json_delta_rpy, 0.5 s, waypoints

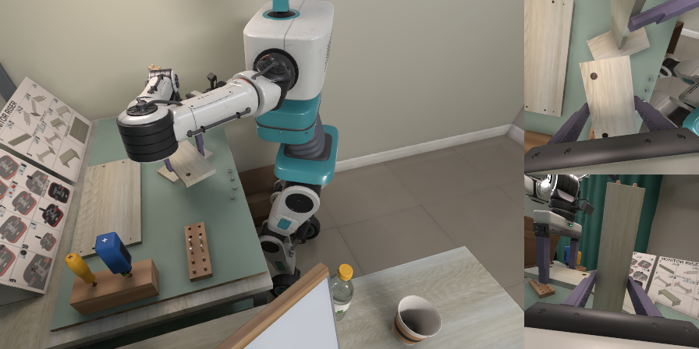R 432 97 973, 41 91 1, 91 -41 0, 70. L 322 247 937, 0 0 -100, -62 -79 0, 100. Base. Camera -105 863 1534, 20 -69 -69, -97 -25 -4

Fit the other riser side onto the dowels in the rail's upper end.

{"right": {"position": {"x": 0.0, "y": 0.1, "z": 0.0}, "rotation": {"roll": 0.2, "pitch": 0.1, "yaw": 0.0}, "grip": 0.47}, "left": {"position": {"x": 8.2, "y": -36.2, "z": 99.6}, "rotation": {"roll": 0.0, "pitch": 0.1, "yaw": -48.8}, "grip": 0.70}}
